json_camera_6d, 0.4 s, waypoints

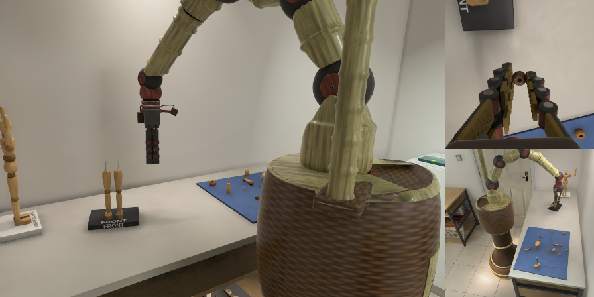R -251 33 1194, -3 97 24, -27 -24 93, 17. Base. Camera 1341, 3 -97 -24
{"arm": {"position": [-0.251, 0.033, 1.194], "rotation": [-0.964, 0.041, -0.263, -0.265, -0.242, 0.933], "gripper": 0.017}, "base": [0.000, 0.000, 0.000]}

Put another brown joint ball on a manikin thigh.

{"arm": {"position": [-0.372, -0.004, 1.080], "rotation": [-0.964, 0.043, -0.264, -0.266, -0.242, 0.933], "gripper": 0.000}, "base": [0.000, 0.000, 0.000]}
